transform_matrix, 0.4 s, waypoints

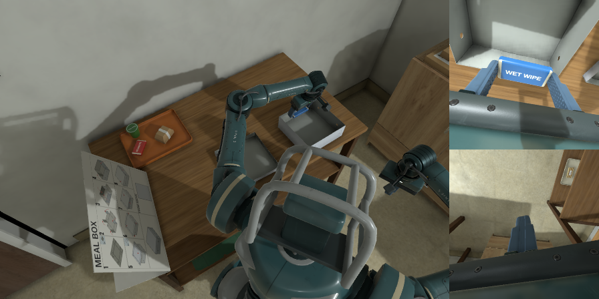R 432 -138 138, 1 0 -100, 0 100 0, 0. L 591 295 107, 9 24 -97, -94 33 0, 79. Base. Camera -196 -29 1075, 39 39 -83, 62 -78 -8
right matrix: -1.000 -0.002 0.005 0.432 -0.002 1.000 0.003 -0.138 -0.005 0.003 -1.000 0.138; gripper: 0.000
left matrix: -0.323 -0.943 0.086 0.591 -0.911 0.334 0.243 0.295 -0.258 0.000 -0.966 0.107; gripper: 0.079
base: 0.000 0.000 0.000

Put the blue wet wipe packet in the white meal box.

right matrix: -1.000 -0.001 0.005 0.431 -0.001 1.000 0.003 -0.138 -0.005 0.003 -1.000 0.138
left matrix: -0.325 -0.942 0.083 0.592 -0.909 0.335 0.246 0.294 -0.260 0.004 -0.966 0.057; gripper: 0.069
